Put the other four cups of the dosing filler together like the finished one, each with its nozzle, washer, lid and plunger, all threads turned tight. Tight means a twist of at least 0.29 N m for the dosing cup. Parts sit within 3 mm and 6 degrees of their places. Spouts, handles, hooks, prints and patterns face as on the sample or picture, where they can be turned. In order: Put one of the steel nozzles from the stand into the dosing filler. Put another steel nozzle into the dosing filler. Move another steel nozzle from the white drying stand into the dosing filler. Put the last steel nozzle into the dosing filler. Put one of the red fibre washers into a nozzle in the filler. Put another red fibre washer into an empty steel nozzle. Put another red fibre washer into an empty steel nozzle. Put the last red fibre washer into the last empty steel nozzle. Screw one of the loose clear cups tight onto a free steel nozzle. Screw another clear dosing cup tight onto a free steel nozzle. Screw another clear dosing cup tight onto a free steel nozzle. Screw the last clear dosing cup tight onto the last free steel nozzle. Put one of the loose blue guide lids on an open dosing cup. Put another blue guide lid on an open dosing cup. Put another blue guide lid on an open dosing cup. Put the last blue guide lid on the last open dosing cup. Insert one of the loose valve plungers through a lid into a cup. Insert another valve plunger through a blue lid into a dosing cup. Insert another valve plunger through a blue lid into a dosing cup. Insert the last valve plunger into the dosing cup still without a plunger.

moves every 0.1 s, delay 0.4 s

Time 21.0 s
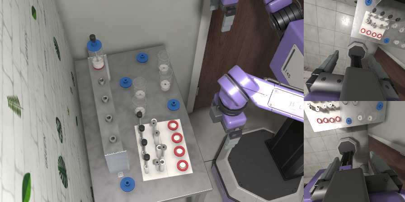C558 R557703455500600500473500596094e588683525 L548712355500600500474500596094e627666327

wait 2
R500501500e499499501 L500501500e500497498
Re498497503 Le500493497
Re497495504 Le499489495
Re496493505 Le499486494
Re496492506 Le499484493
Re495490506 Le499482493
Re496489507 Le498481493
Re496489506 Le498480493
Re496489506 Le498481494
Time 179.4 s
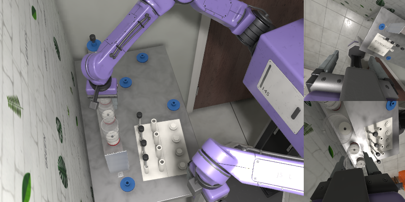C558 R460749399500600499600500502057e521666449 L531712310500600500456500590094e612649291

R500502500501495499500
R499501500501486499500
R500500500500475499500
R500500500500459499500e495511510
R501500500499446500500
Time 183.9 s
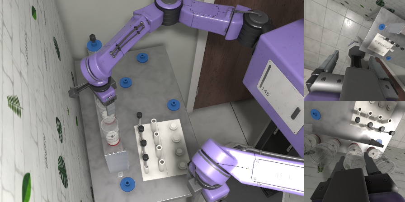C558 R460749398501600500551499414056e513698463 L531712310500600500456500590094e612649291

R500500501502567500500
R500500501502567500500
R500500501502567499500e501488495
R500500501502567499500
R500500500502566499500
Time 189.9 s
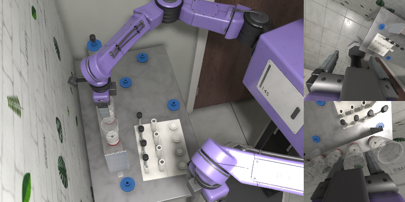C558 R460750399501600500516500401066e514695463 L531712310500600500456500590094e612649291

R500500500500457500487
R501500500500475500500
R500499500500492500500
R500500500500510500500
R500500500500525500500
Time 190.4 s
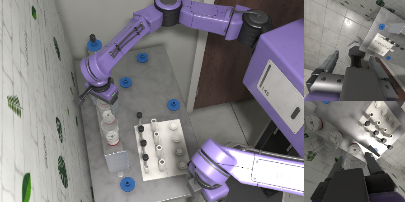C558 R460750399501600500588499453066e513699463 L531712310500600500456500590094e612649291

R499500500501543500500e500496499
R499500500501556500500
R499500500501565500500
R499500500501568501500
R499500501501569500500e501488500
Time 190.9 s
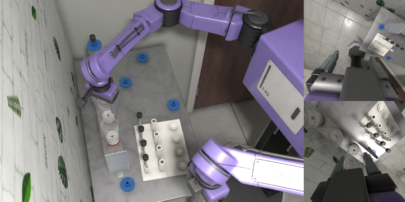C558 R460750398501600500587499451056e513700463 L531712310500600500456500590094e612650291

R499500501501569500500
R499500501502568500500
R499500501502568500500e501489497
R499500501502568500500
R499500501502569500500
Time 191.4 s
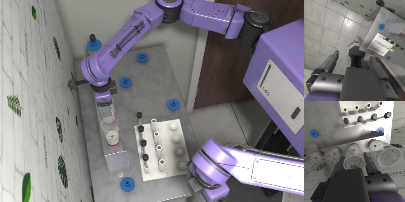C558 R460750398501600499510499400056e514696463 L531712310500600500456500590094e612649291

R499500501502569499500e501487495
R499500501502568499500
R499500501502568499500e501489495
R499500501502568499500
R500500501502569499500
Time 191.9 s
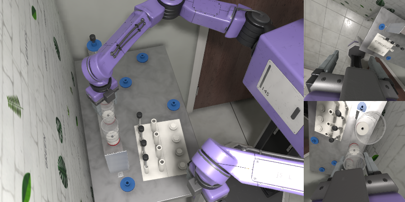C558 R460750398500600499420499440056e514691463 L531712310500600500456500590094e612649291

R500500501501569499500e502487494
R500500500501568499500
R500500500501568499500
R500500500501568499500e502487491
R500500500501568499500
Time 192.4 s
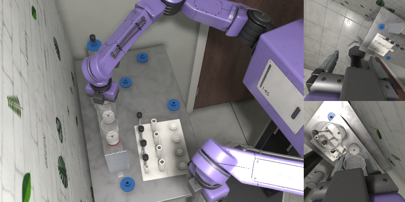C558 R460750398500600500407500537056e515685462 L531712310500600500456500590094e612649291

R500500500501568499500
R500500500501568499500e504486490
R500500500501568499500
R499500500501568499500
R499500500501569500500e505485488
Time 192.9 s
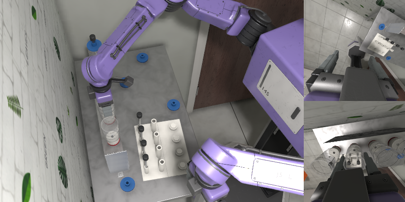C558 R460750398500600500483500599056e516679459 L531712310500600500456500590094e612649291

R498500500502571501500
R499500500502561500500
R499501500501549500500
R499501500501534500500e502494493
hold
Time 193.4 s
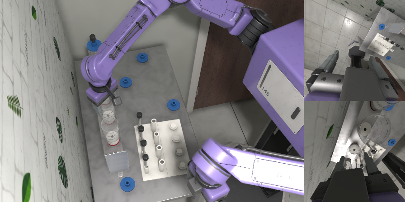C558 R460750398501600500573500568057e518673455 L531712310500600500456500590094e612649291

hold
hold
hold
R499500500501503499510
hold
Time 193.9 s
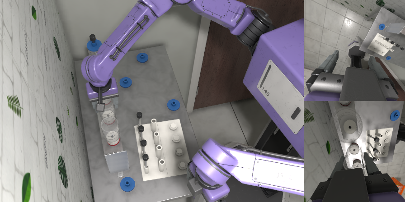C558 R460750398500600500597500524056e520669452 L531712310500600500456500590094e612649291

hold
R501501500500501500500
R501499500
R501493500
R501486500
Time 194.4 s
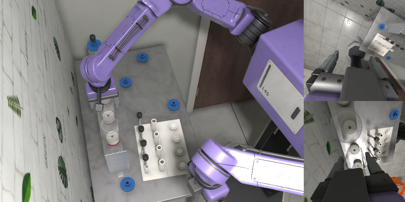C558 R460750399501600500598499522066e520669451 L531712310500600500456500590094e612649291

R501476500
R503469501
R510468506500497500500
R521475514500494500467e513485525
R533486526500490500500e517488541
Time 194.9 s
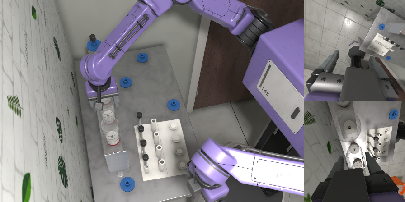C558 R460748399500600500598499521066e520668451 L531712310500600500456500590094e612649291

R541497537500488500500e521492553
R543510545500486499500e522500558
R540520548500486499500e521510559
R534529549500486499500e518520557
R527536550501486500500e517528554
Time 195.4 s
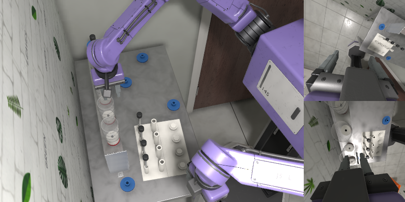C558 R468737404500600500596500528033e525662459 L531712310500600500456500590094e612649291

R519541550501486500500e515535549
R512545549501486499500e514541544
R506547547500485499500
R501549546500485499500
R496550544500486500500e512548527
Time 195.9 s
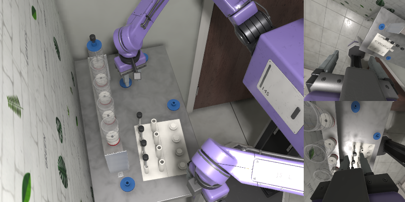C558 R483747425500600500588500547033e535667484 L531712310500600500456500590094e612649291

R492551543501486500500e511546521
R488552542501486500500e507542514
R485553541501486500500e503530507
R481552540501486501500
R479552538500486501500
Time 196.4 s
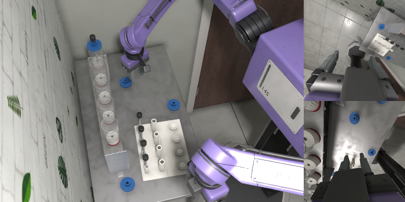C558 R485768445500600499576500565033e541686501 L531712310500600500456500590094e612649291

R476550535500487501500
R475547532500487501500
R478538525501490501500
R483526517500492501500
R490514508
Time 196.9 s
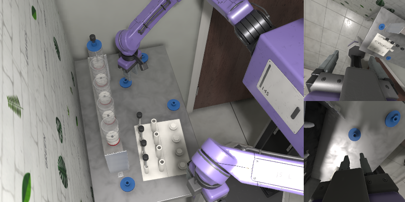C558 R478790462501600500560500580033e541697503 L531712310500600500456500590094e612649291

hold
hold
R500500500
hold
R500502500
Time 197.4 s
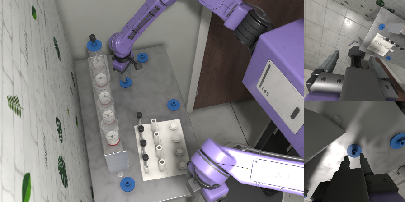C558 R471803470501600500550500587033e532696495 L530712310500600500456500590094e612649291

R500508500
R500516499
R500524499
R500526500
R500520500
R500511500
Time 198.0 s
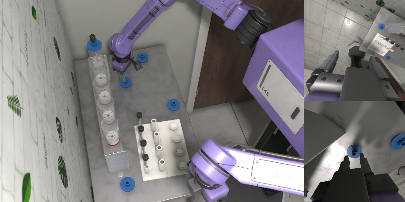C558 R470804471500600500550500587033e531696494 L531712310500600500456500590094e612649291

R500504500
hold
hold
R500500500500500500479
hold
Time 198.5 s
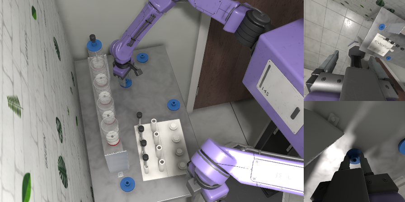C558 R470813470500600500550500587033e527699489 L531712310500600500456500590094e612649291

hold
hold
hold
hold
R500493500e505499506
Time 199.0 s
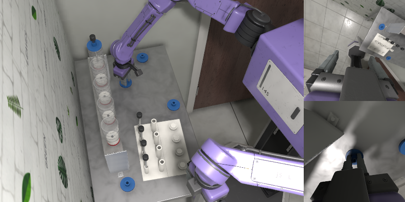C558 R470814470500600500550500587018e526699489 L531712310500600500456500590094e612649291

R500484499e508497510
R501470497
R503460494
R505450489
R506444483
R507441478e520495518
R506439475e517496514
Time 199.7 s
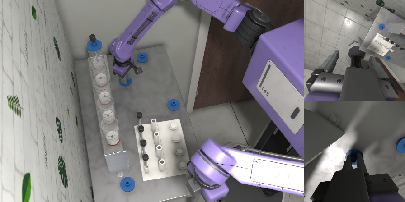C558 R470809470500600500550500587018e529698492 L531712310500600500456500590094e612649291

R505439474e512494509
R504439472e506486502
R503440471e500480496
R502441469
R499441468
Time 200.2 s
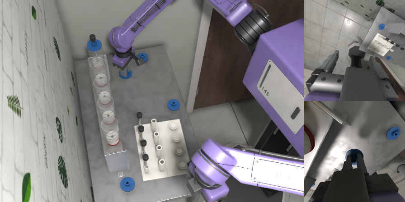C558 R472786463500600500550501587018e538694501 L531712310500600500456500590094e612649291

R497443466
R493445463e489460472
R489448461e487463467
R483453458e484467461
R477460455e481471454
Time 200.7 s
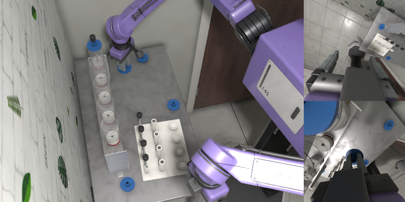C558 R473760450500600500550500587018e539685499 L531712310500600500456500590094e612649291

R470473454e476480448
R466486455e475490447
R469498465e477500456
R476505477
R486506489
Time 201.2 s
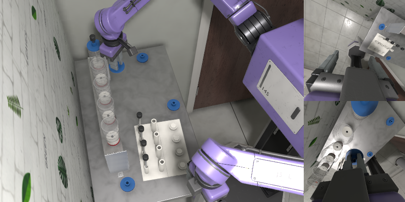C558 R468739436500600500550500587018e533669484 L531712310500600500456500590094e612649291

hold
hold
hold
hold
R500504501
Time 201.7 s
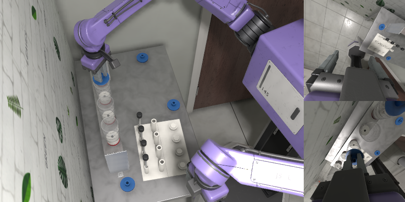C558 R456736419501600500550500587018e524668466 L530712310500600500456500590094e612649291

R501509502
R501513502
R501513501
R500513500
R500512500
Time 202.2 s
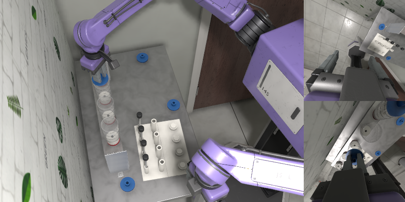C558 R455736419500600500550500587018e524668466 L531712310500600500456500590094e612649291

R500514500
R500513501
R500508501
R500503501500500499510
R500502501
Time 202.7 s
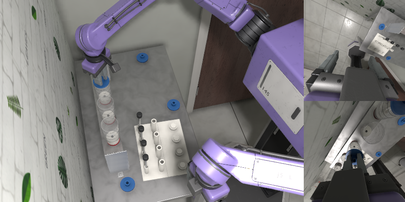C558 R456740420500600500550500587018e523669467 L531712310500600500456500590094e612649291

R499501501
hold
hold
hold
hold
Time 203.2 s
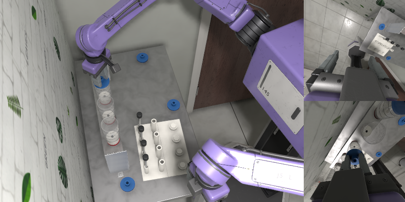C558 R456741420500600500550500587028e523669467 L531712310500600500456500590094e612649291

R500501500
R500499500
R500492500
R500483500e502497501
R500473500e504494501
R502470499e505492501
R510481498500498500500e506492505
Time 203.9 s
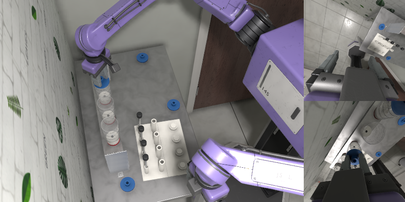C558 R456741420500600500550500587028e523669466 L531712310500600500456500590094e612649291

R520497496500495500505e508494511
R534517495500491500500e510499521
R544531496500488500500e511504527
R551540498500486500500e510509531
R552544501500485500500e509513531
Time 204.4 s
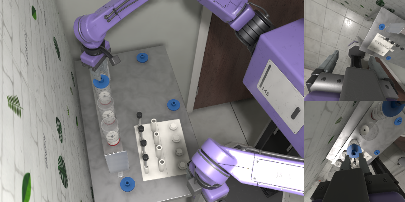C558 R456731420500600500549500587028e525666467 L531712310500600500456500590094e612649291

R551546504500485500500e508516529
R550547506500485499500e507520528
R548549509500486499500e506523526
R547549512500486499500e506526525
R545550515500485500500e507527524
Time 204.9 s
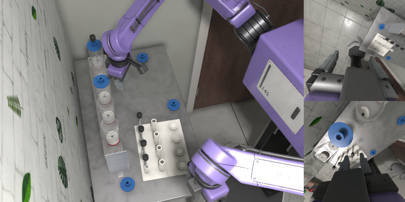C558 R474744418499600500534500594033e529668478 L531712310500600500456500590094e612649291

R544550517500485500500e509528525
R543551519500485500500e510532524
R541551520500485499500e512536525
R540551522500485499500
R538551525500486500500
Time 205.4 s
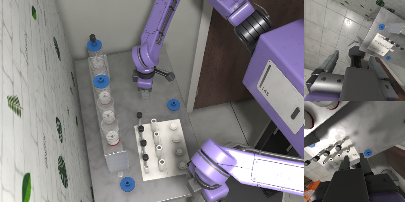C558 R497767423500600500510500600033e533678490 L531712310500600500456500590094e612649291

R537550526500486500500e524538524
R534548526500486500500e516520514
R526538522500488500500e507503505
R518527517501492500500e500495500
R509514510501496500500e499496499
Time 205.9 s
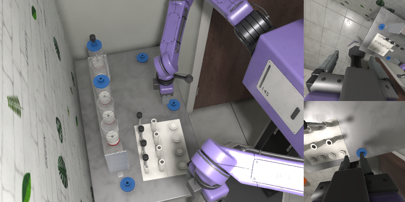C558 R514790432500600500488500599033e539694501 L531712310500600500456500590094e612649291

hold
hold
hold
hold
R500509499
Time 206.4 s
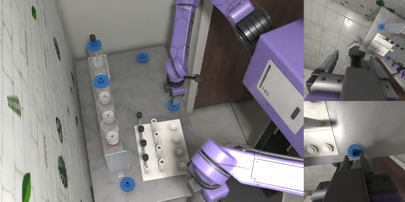C558 R523803439500600500474500597033e543698504 L531712310500600500456500590094e612649291

R499518500
R500526501
R500527502
R501521500
R501512499
R500505499
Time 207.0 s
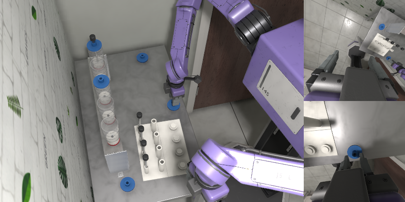C558 R524806439500600500474500597033e545705506 L531712310500600500456500590094e612649291

hold
hold
R501500500499500500480
hold
R500500500500500500500
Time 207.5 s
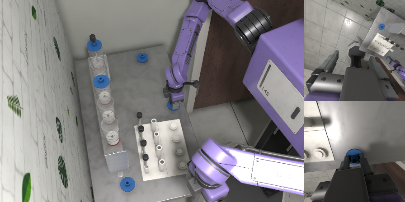C558 R524814440500600500474500597033e555722508 L531712310500600500456500590094e612649291

hold
R499500500500500500495
hold
hold
hold
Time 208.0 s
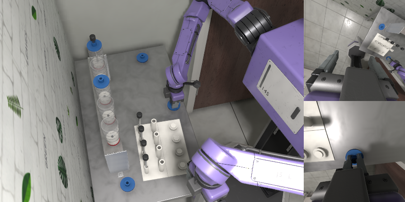C558 R524814440500600500474500597017e555722508 L531712310500600500456500590094e612649291

R500491500
R498481499
R492464494
R485452490e462429484
R479441485e463422477
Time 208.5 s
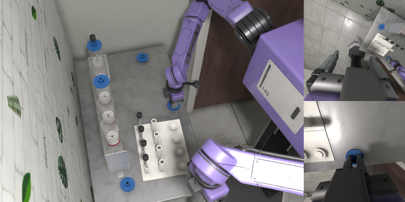C558 R524814440500600500474500597017e555722508 L531712310500600500456500590094e612649291

R476438483e476432479
R474437482e489451483
R472437481e495463487
R470438481e495468485
R468440479e494468483
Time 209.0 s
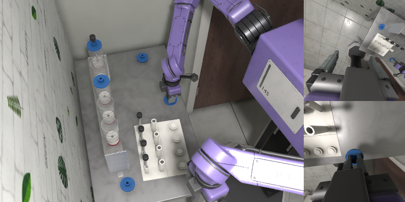C558 R518796436500600500474500596017e543700505 L531712310500600500456500590094e612649291

R466442478e492467478
R464444476e491467474
R462445474e489468470
R460447473e488471467
R458450472e487474463
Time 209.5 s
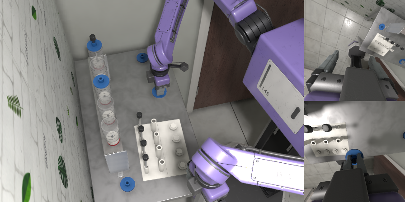C558 R506769428500600500474500597017e539681498 L531712311500600500456500590094e612649291

R455455470e485478459
R452461468e483483454
R449467465e480489450
R447477464e477497446
R447486465e476505446
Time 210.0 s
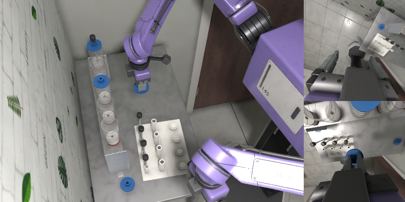C558 R488746417501600500474500597017e534667485 L531712310500600500456500590094e612649291

R456497471e480511454
R468504480
R483505490
R493503497
hold
